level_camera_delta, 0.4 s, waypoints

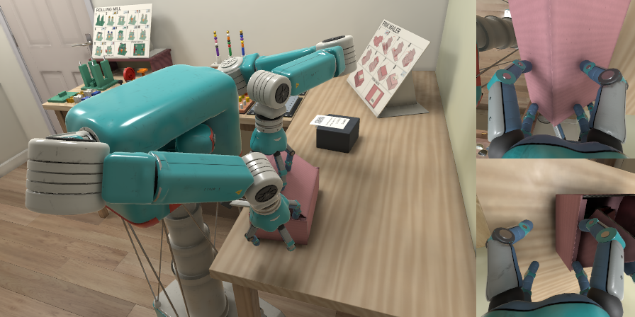R 22 535 563, 14 91 38, 87 -29 39, 90, tips 0 -52 123, 53 0 123, 0 51 123, -51 0 123. L 19 469 679, -7 100 2, 89 6 44, 94, tips 0 54 123, 53 0 123, 0 -53 123, -55 0 123. Base. Camera 609, -6 52 85, 99 11 0

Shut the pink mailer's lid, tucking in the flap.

R499508500500500500499t500500500i499500500r500500500 L503501499502499503501t500499500i500500500m500500500r502500501
